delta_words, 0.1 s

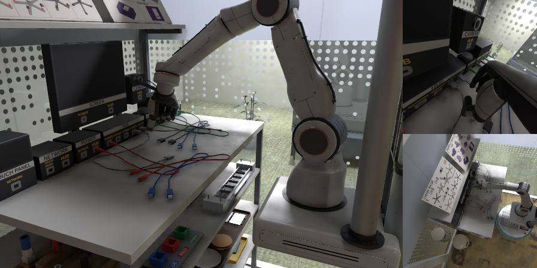R -201 370 1259, -30 95 7, 6 -5 100, 15, tips 24 41 155, 24 93 157, 8 61 105, -14 57 93, -30 55 84. Base. Camera 415, 0 30 95, 100 1 0

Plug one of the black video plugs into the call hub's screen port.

R right 5 up 3 tipnear 1 ccw 9 tipright 2t500499500i500500500m500500500r500500500l500500500 B500500500
